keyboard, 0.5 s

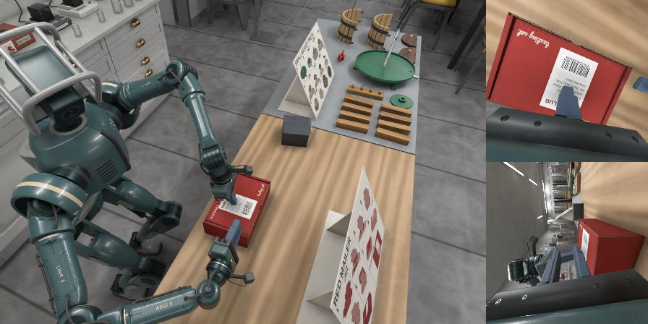R -13 799 440, 35 1 94, 19 98 -8, 24. L -28 837 557, 25 96 -7, -21 -1 -98, 0. Base. Camera 1706, 0 75 66, 100 0 0

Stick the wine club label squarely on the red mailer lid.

L> d26 r2 s11
